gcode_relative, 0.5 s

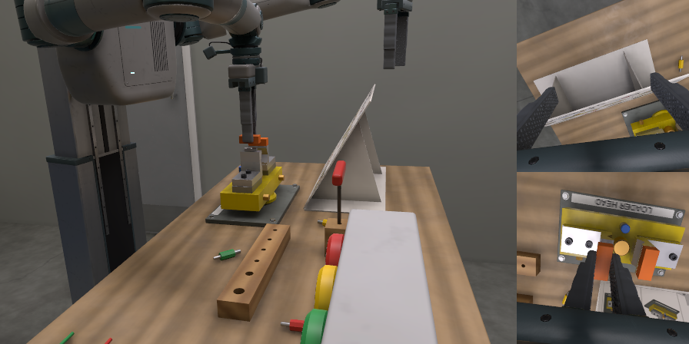R 421 -7 186, 0 0 -100, -21 98 0, 19. L 706 219 339, 0 0 -100, 0 -100 0, 128. Base. Camera 915 -899 387, -45 85 -27, 89 46 -4

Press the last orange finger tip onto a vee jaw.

T1 G91 G1 X-0.3 Y0.4 Z-5.6 A0.0 B0.0 C0.0 S10.0
T2 G91 G1 X-0.1 Y-0.3 Z0.1
